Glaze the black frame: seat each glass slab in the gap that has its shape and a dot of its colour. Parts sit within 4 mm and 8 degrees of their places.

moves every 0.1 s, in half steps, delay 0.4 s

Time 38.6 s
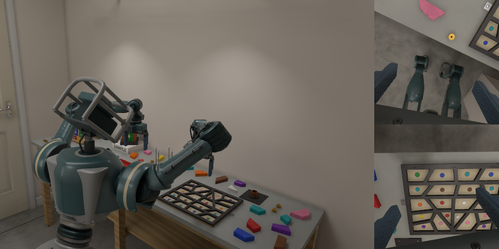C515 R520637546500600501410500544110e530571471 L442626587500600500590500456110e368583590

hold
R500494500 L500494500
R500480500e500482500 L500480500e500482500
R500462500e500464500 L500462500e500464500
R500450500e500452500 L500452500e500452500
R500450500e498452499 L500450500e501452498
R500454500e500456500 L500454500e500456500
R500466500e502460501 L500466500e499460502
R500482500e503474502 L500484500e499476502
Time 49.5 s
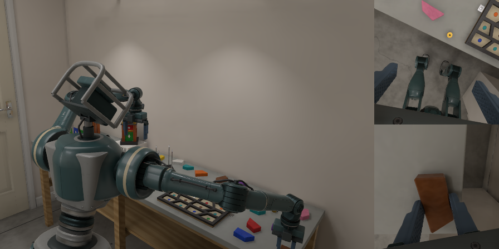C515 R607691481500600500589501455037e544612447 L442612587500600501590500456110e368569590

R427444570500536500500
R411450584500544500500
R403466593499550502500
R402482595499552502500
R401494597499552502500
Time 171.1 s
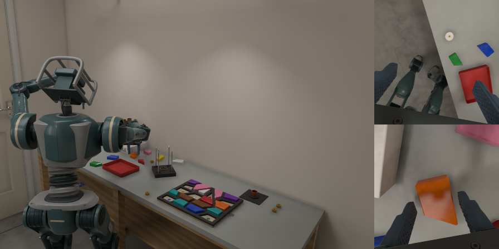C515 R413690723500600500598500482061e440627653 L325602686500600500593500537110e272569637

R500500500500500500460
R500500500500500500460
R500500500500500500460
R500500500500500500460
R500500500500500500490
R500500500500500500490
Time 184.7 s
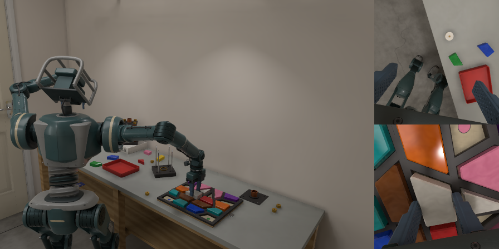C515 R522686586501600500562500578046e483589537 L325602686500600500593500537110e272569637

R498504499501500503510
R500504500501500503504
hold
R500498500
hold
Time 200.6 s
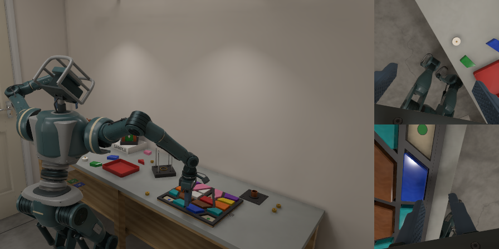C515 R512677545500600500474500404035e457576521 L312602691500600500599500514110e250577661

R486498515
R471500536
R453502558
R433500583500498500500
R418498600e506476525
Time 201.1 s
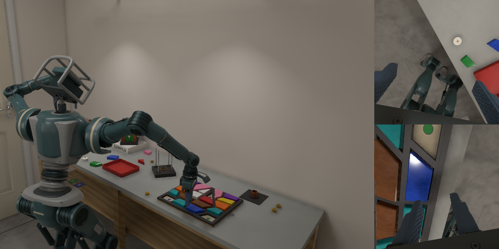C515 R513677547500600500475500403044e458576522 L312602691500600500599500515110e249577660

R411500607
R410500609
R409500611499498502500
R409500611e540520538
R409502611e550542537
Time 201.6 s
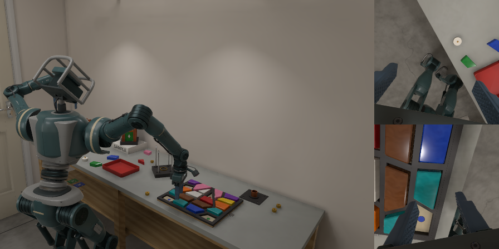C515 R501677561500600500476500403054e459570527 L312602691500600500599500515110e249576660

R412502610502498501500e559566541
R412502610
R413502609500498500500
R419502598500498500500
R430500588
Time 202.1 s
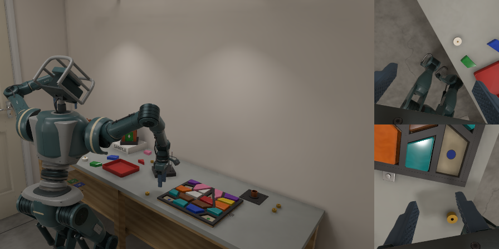C515 R477677590500600499477499403054e468572537 L312602691500600500599500515110e249577660

R433500583e515684584
R426500591500498500500e498664616
R417500602501496498500e480634645
R413500609501496498500e461608657
R410502609e455560658
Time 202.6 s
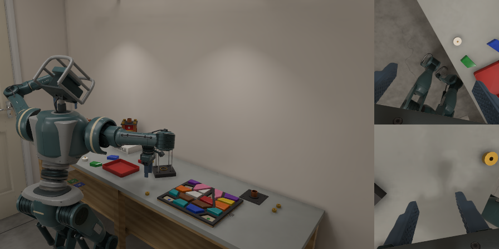C515 R454677620500600500478500402054e483608552 L312602691500600500599500515110e249576660

R407502610500496500500e454518652
R409500611e448490646
R409500611e436492632
R408502613503498499500e422498621
R408502613
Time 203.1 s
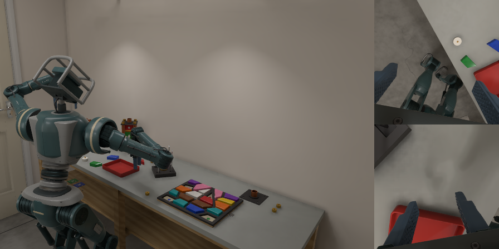C515 R433677646500600500479500402054e477640588 L312602691500600500599500515110e249577660

R409502611502498501500
R408502613
R409502611502498501500
R415504605
R423508596
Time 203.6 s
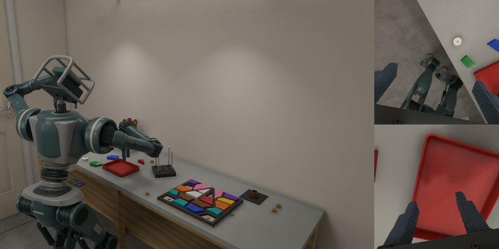C515 R411677672501600500481500402054e459638622 L312602691500600500599500515110e249576660

R440516576503498502500
R458522554
R476524532
R490518517
R497512505
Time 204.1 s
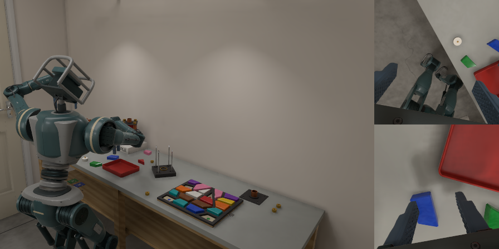C515 R386678702501600499482499402054e430632643 L312602691500600500599500515110e249576660

hold
hold
hold
R500508500500502500500
R500518500500504500500
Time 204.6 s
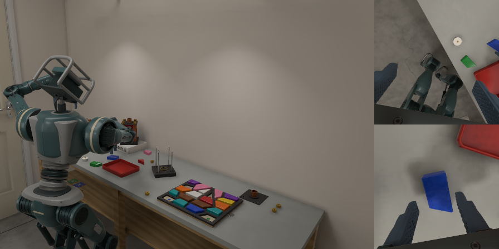C515 R380682710500600500483500401054e419630646 L312602691500600500599500515110e249576660

R498530499
R500534500500502500500
R500532500
R500522500
R498512499
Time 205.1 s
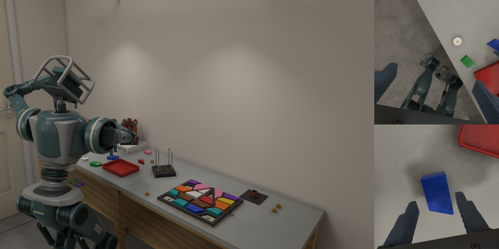C515 R380684710500600500482500402054e419631646 L312602691500600500599500515110e249577660

hold
hold
R500500500
R500500500500500500460
R500500500500500500460
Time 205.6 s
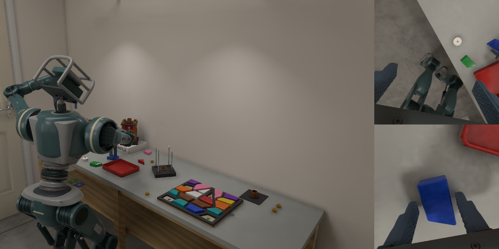C515 R380691710500600500481500402054e418633645 L312602691500600500599500515110e249577660

R500500500500500500460
R500500500500500500460
R500500500500500500490
R500500500500500500490
R500498500500500500490
R500490500
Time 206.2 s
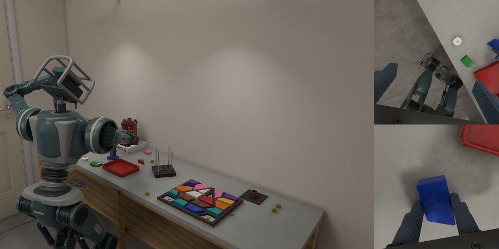C515 R380691710500600500481500402039e418634645 L312602691500600500599500515110e249577660

R500478500
R500460500
R503446499
R506442494500498500500
R511450486500492500500
R527466467500480500500
R546482444497468501500
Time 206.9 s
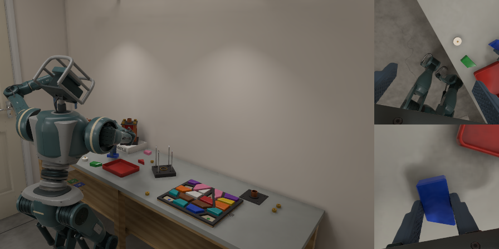C515 R380685710500600500481500402039e419632646 L312602691500600500599500515110e249577660

R566496418497454501500
R579500401497444501500
R588502390497438501500
R592500387496436500500e620496418
R592502387497436501500e613484410
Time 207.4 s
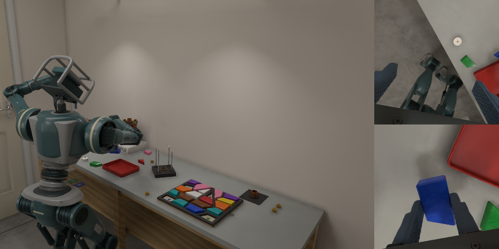C515 R387676701500600500498500400039e430630644 L312602691500600500599500515110e249577660

R592500387497436501500e605478400
R590500386497434501500e594482388
R592500387497434501500
R591500389497436501500
R590500391497436501500
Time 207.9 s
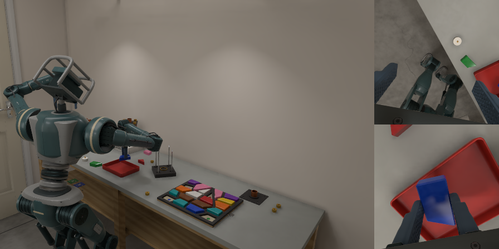C515 R410675673500600501551501414039e461632624 L312602691500600500599500515110e249577660

R588500390499436502500
R589500388499436502500
R590498391499436502500
R589498393499436502500
R590498391499436502500
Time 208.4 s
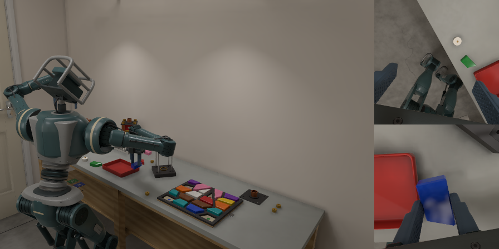C515 R434675645500600501590500457039e481625591 L312602691500600500599500515110e249577660

R590498391500438500500
R590498391502436501500
R590500391502436501500
R592500392500436500500
R587500396500438500500e436452433
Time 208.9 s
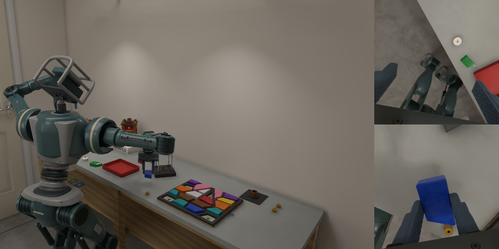C515 R455675619500600500600500508039e482607550 L312602691500600500599500515110e249577660

R577506409500446500500e450472451
R562516425501454498500
R544528447500468500500
R527534467500480500500
R511532486500490500500
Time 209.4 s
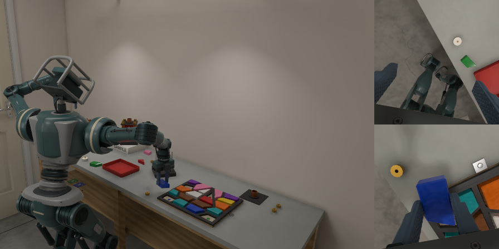C515 R478675590500600500580500560039e465587524 L312602691500600500599500515110e249577660

R503522495
R501510498
R500502500
hold
hold
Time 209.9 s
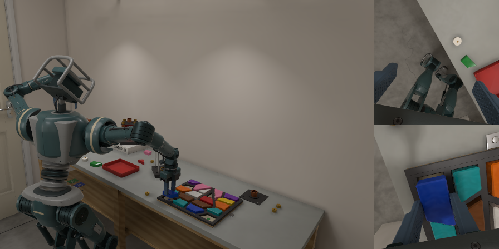C515 R489682578500600500562500578039e462586521 L312602691500600500599500515110e249577660

R498502499
R498504496
R498506496
R498506499
R498512499
R500516500
R500516500
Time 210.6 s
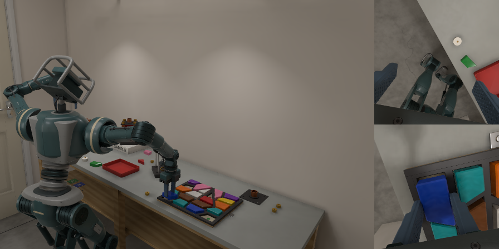C515 R489684577500600500562500578039e462586521 L312602691500600500599500515110e249577660

R500512500
R500508500
hold
hold
hold
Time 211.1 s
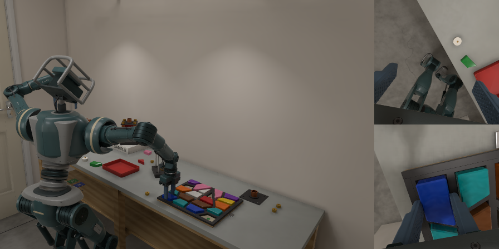C515 R488688577500600500562500578039e464587522 L312602691500600500599500515110e249577660

R500504500498498499510
R498504499498498499504
hold
hold
R500494500
R500486500
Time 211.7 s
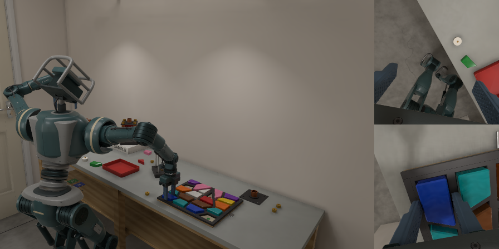C515 R489688577500600500562500579044e464587523 L312602691500600500599500515110e249577660

R498474503
R497464510e487496487
R486462527
R468466549
R448478574
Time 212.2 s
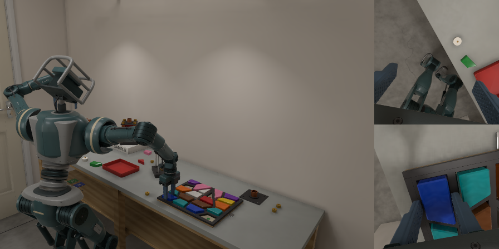C515 R488687577500600500562500579043e464587522 L312602691500600500599500515110e249577660

R432492597
R421498611499502502500
R416500615
R413500616
R412500617501500498500
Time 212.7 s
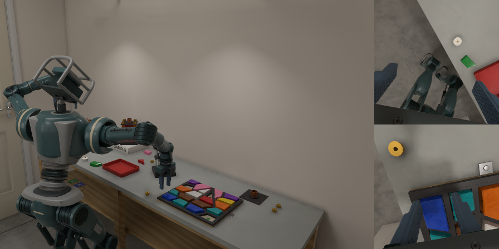C515 R482679586500600500562500579043e465587523 L312602690500600500599500515110e249577660

R414500618
R417500621e527588652
R421502625500500500500e508578660
R426500629
R433502630500500500500
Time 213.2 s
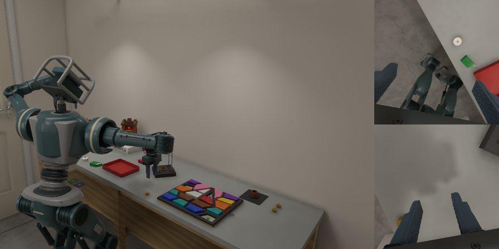C515 R458679620500600500562500578043e481605547 L312602691500600500599500515110e249577660

R439500634
R451500639501500498500
R461500640
R474502639503500499500
R487502633
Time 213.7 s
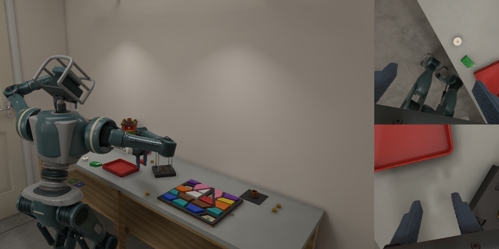C515 R439679653500600499563501577043e482625588 L312602691500600500599500515110e249576660

R499506614503500499500
R504512589
R507516558503500499500
R506514532
R504510512
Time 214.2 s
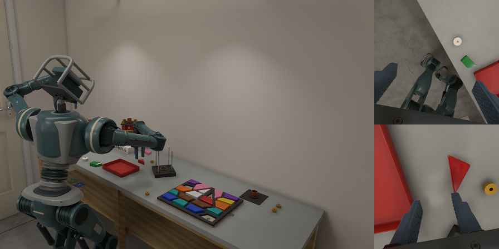C515 R431679688500600499564501577043e466629619 L312602691500600500599500515110e249576660

R502506504
hold
hold
hold
R500508500500502500503
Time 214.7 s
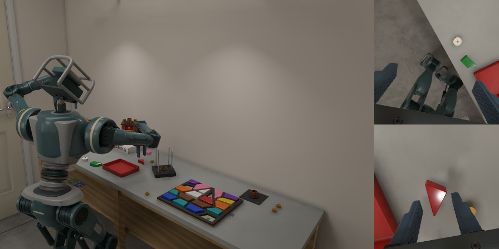C515 R432682698500600499564500577043e458628628 L312602691500600500599500515110e249576660

R501518503500504500500
R501528503
R502534501
R500530500
R500524500
hold
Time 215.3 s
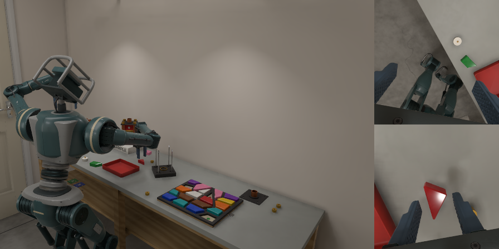C515 R432685699500600500565500576046e458629628 L312602691500600500599500515110e249576660

R500504500
hold
hold
R500500500500502500460
R500500500500502500460
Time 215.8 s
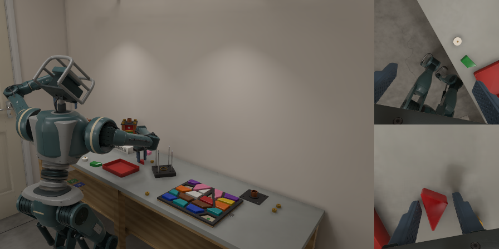C515 R432691699500600500565500576046e457632628 L312602691500600500599500515110e249576660

R500500500500500500460
R500500500500500500466
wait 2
R500494500
R500484500
R499468497
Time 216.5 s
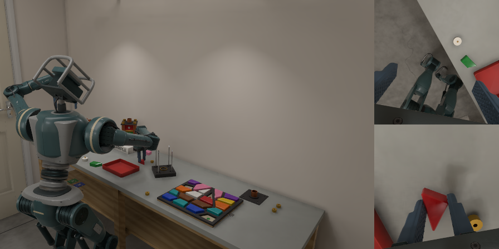C515 R432691699500600500566500575031e457632628 L312602691500600500599500515110e249576660

R499454490500506500500
R498446473500518500500
R496448449500536500500
R496458418500556500500
R500476392499572502500
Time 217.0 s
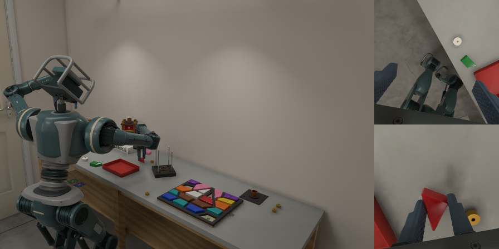C515 R432686698500600500566500575031e457630628 L312602691500600500599500515110e249576660

R507490378499582502500
R517498372497588501500
R530500371497590501500
R539500374497592501500
R552500380497592501500
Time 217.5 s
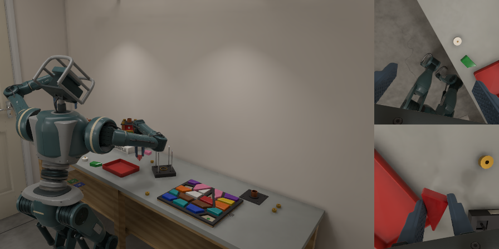C515 R431676680500600501592500538031e468629617 L312602691500600500599500515110e249576660

R565502385497590501500
R579502393498590499500
R588500401498590499500
R596500411500592500500
R603500420500590500500
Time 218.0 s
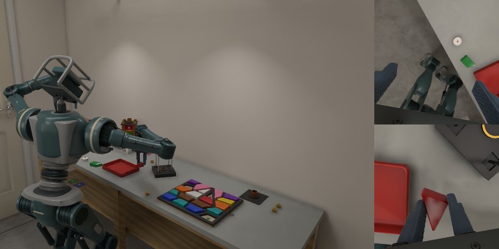C515 R441675648500600500591500460031e481628588 L312602691500600500599500515110e249576660

R609500428498590499500
R614500431498590499500
R617500438500588500500e474450442
R618500441500588500500e478466456
R620500444498588499500
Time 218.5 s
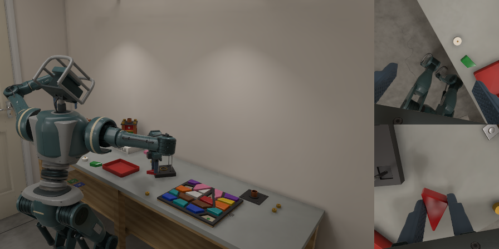C515 R466676624500600500533500406031e483610554 L312602691500600500599500515110e249576660

R622498446498588499500
R620500444498588499500
R619500446499588497500
R619500446499588497500
R618500445498586499500
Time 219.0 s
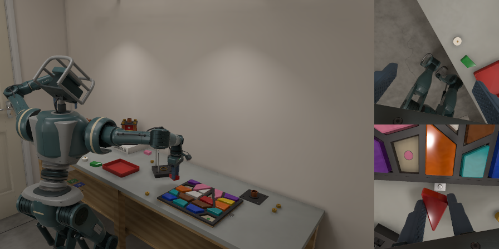C515 R494675609500600500462500408031e478597540 L312602691500600500599500515110e249577660

R606504445498580499500
R590510452498568499500
R566522461498552499500
R543532475499534497500
R523534486499518497500
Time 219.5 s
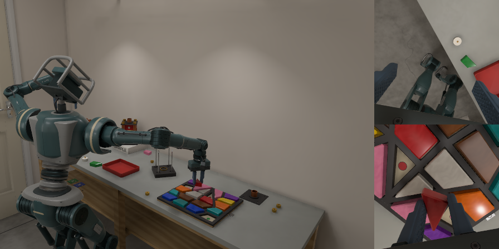C515 R528675593499600500404499470031e478597541 L312602691500600500599500515110e249577660

R509528494
R503518499
R500508500500500500500
hold
hold
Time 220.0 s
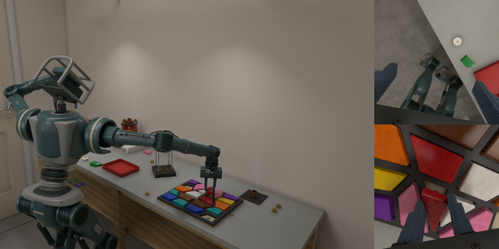C515 R541682585500600500400500506031e481603546 L312602691500600500599500515110e249577660

hold
R498500499
R497500498
R498502496
R499504497
R500512500
R500518500
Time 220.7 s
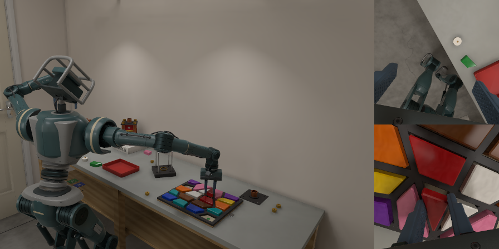C515 R541684585500600500400500506031e481604547 L312602691500600500599500515110e249577660

R500518500
R500514500
hold
hold
hold
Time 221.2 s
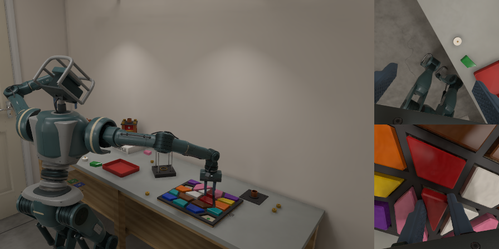C515 R540686585500600500400500506031e481604547 L312602691500600500599500515110e249577660

R498500499500500500510
R498500499500500500504
R500500500
hold
R500494500
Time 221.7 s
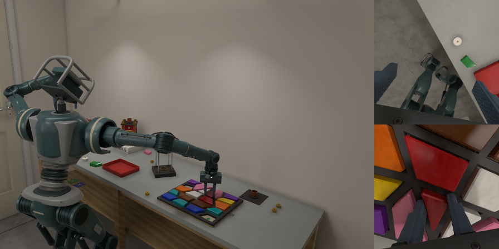C515 R540688585500600500400500506031e482605547 L312602691500600500599500515110e249577660

R500484500
R496468502500498500500
R492452505500494500500
R474442512500484500500e489478472
R449440525500466500500
R422452539500446500500
